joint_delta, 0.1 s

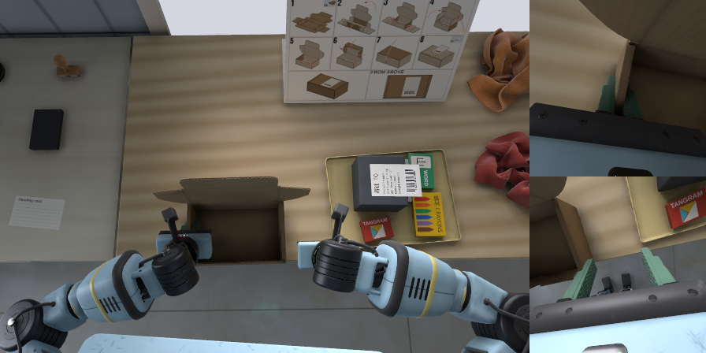R joints 116 42 -79 120 76 -95 77, 486 -161 118, 25 0 -97, 0 -100 0, 68. L joints 89 33 -68 116 35 -95 71, 547 127 34, 54 2 -84, 2 -100 -1, 9. Torso joints 343. Base. Camera 390 -44 1023, 27 0 -96, -1 -100 0

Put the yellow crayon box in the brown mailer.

R502577510461569504394508 L505506507468508524473497 T501 B500500500
